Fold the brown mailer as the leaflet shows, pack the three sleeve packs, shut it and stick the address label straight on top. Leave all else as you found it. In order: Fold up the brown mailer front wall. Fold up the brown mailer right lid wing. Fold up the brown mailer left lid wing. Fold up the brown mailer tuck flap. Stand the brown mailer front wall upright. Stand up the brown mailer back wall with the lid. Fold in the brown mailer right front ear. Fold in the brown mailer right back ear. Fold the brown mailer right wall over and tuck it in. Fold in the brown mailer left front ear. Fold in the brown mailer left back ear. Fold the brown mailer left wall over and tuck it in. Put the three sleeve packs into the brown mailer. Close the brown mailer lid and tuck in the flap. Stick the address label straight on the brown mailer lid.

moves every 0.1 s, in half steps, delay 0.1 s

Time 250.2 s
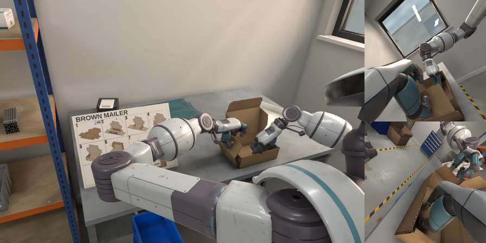C531 R607694510490598519409499459013t521535653i523582655m508554593e723652448 L570667498545585528428553455025t524473633i525410636m508446593e454633384

L408510464510492482500e471570393
L404516463513492480500e479574386
Rt503494502 L404522463512494482500e487572388
L402526463510494484500e494566394
L402526463510494484500e499558399
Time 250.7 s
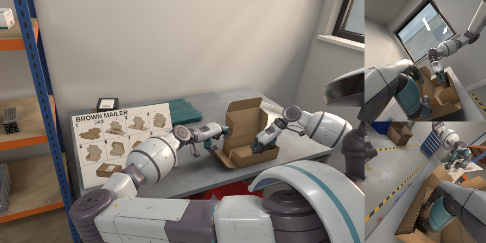C531 R607694510490598519409499459013t521535653i523582655m508554593e723652448 L547669488555574539439567458025t524473633i525410636m508446593e449650356

Ri499512502 L404524463509494486500e503550406
Rt503493501 L434518476507496489500e504532437
L471512493e504514474
Rt503493501 L495508503
hold
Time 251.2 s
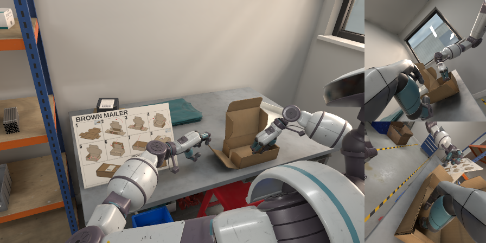C531 R607694510491598519409499459013t521534653i523581655m508554593e723652448 L531672481559567545447575460025t524473633i525410636m508446593e450656343

Ri499513502
L499504504
Lt500500501i499500501
Lt500505508i498493509
Lt500518518i496479518
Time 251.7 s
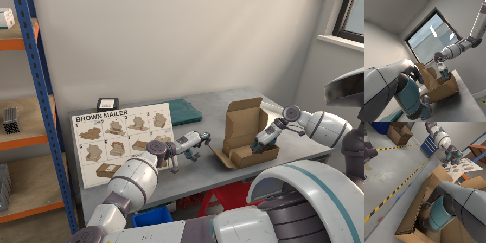C531 R607694510491598519409499459013t521535653i523581655m508554593e723652448 L531672481559567545447574460027t524474635i524409638m508446593e450656343

Lt501528519i497467516
Lt501533511i499470507
Rt503493501 Lt499523502i501485500
Lt497512499i501493499
Ri499514502 Lt496505499
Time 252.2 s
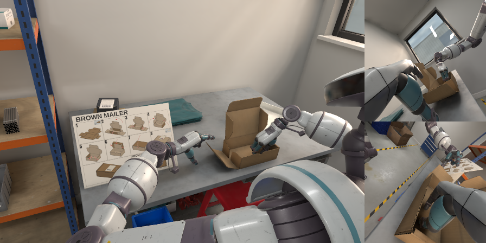C531 R607694510490598519409499459013t521534653i523581655m508554593e723652448 L531672481559567545447574460083t523512652i522372653m508446593e450656343

Lt498503499
L499506504t499494501i499509502
L498518500t500490501i500513502
L495532495500500498500t500488501i500515501
L494540492501498496500t500488500i500512500
L493540494503498497500t500489500i500510500
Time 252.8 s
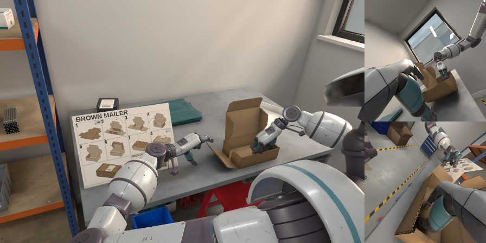C531 R607694510490598519409499459014t522534653i523582655m508554593e723652448 L531676480560566545447575460066t522502653i522385655m508446593e451660341

L499540498t500489500i500510500
Rt502495502 L504542501500500498500t500489500i500511500e525542489
L509538506t500488500i500511500
L512534509t500489500i500511500
L508520508t500490500i500505500
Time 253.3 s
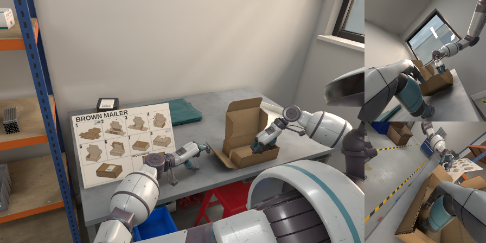C531 R607694510491598519409499459013t522534653i523582655m508554593e723652448 L531684479561564547449577461044t522487653i522400655m508446593e456667339

L503512505t500492500i500505500
Lt500498500i500503500
Rt502494501 Lt500498500
Lt500497500i500504500m500500499
Lt500489498i501512498m500500496
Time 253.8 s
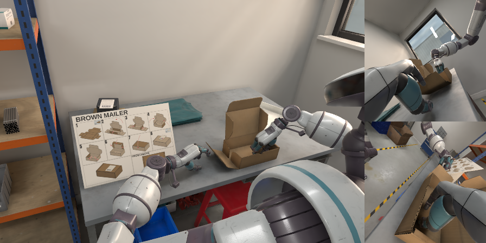C531 R607694510491598519409500460013t522534654i523582655m508554593e723652448 L532686479561564547449576461030t522477653i522408655m508446593e457669339

Lt500499500i500501500m501500500
Ri499513502 L504504507i500497500m500500501
L525502516
L548498525
L555486529e504500536
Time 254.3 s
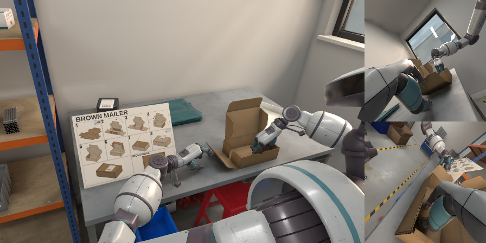C531 R607694510491598519409500460013t522534654i523582655m508554593e723652448 L537686482561564547449577461028t521475653i522409654m508446592e458670342

Rt501494500 L549472528e498490536
L546464525e496484536
L546462523e496482536
Rt501496501 L548466525e499482539
Rt501497501 L551474526e503486542
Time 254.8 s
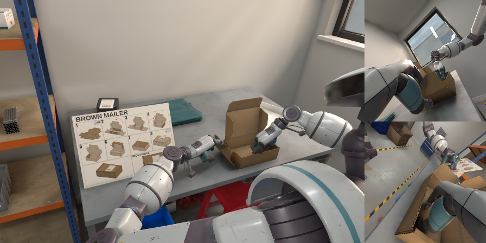C531 R607694510490598519409499459015t522532653i523582655m508554593e723652448 L550677487560565547449576460028t521475653i522409654m508446592e457666352

L555480529i499500501e506490545
Rt501498501 L559488530i499499501e507490549
L558496532498500501500e508484553
Rt501499500i499512501 L558504532495502505500e504472561
L556516532491506514500e497444575
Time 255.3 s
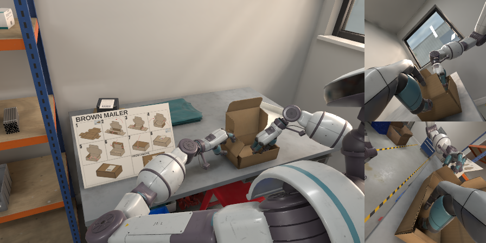C531 R607694510491598519409499460015t522533653i523582655m508554593e723652448 L563673493560565546448576460028t521475653i522409655m508446592e459663362

L551526530484510523500e490414586
Rt501500501 L535530525481512528500e490396588
L517534516479512530500i500501499e492394578
L502532511478512532500
Ri499510502 L494530509478514534500i500502499
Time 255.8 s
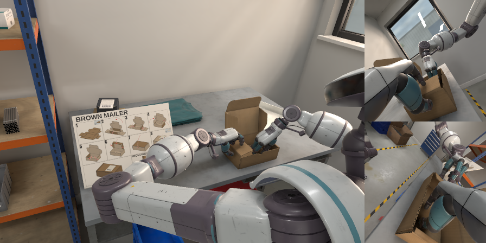C531 R608694510491598519408500460015t521534653i523584655m508554593e723652448 L572680497549582531431558456029t521475653i521407655m508446593e458644382

Rt501499500i499509502 L490524508480514534500
L492516506482514535500i500503500
Rt501500500 L494510507481512537500i500503500
Ri499509502 L498506510481510537500i500503500e528414564
L504504511481508537500e536412566
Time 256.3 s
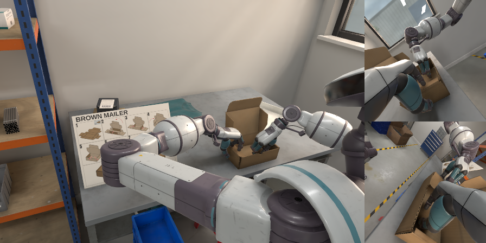C531 R608694510491598519408499460015t521533653i523583655m508554593e723652448 L570684497521597511412524458029t521475653i522407655m508446592e462620400

Rt501501500 L506504512481504537500
L502510509484502533500i500504500
Ri499508502 L495514505487502528500
L489518502491502521500i500504500
Rt502501500 L487518501492500517500
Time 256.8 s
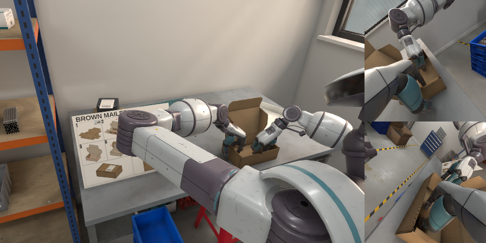C531 R608694510490598519409499460015t521533653i523583655m508554593e723652448 L569686497496600498409496460029t521475653i522407655m508446592e470606411

Ri500508501 L491514502
Rt502502500 Li500505499
Li500506499
Ri500507501 Lm500500501
L493512503498500501500t500498500i500502500
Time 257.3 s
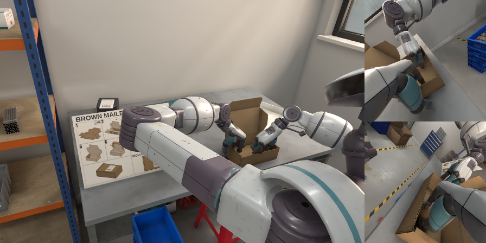C531 R608694510490598519409499460015t521534653i523583655m508554593e723652448 L568686497493600497409492460029t521475653i522407655m508446592e472604413

Rt502502500i500506501 L491512502497500503500t500495500i500501500
L489516502496500507500i500501500
L487518501496500509500t500496500i500501500
Rt502503500 L487520503494500509500t500496500i500501500
Ri500505501 L485522503494498507500t500496500i500501500e508490508
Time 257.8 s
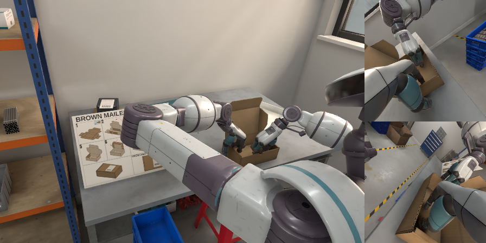C531 R608694510491598519408499460014t521534653i523583655m508554593e723652448 L567686497488599495409487460026t522470653i521402655m508445592e473602414

L483524502494498507500i500501500
Ri500504501 Lt499497500i500501500
Lt499497500i500501500
Ri501503501 L489526504495500503500t500497500i501500500
L493526504t500497500
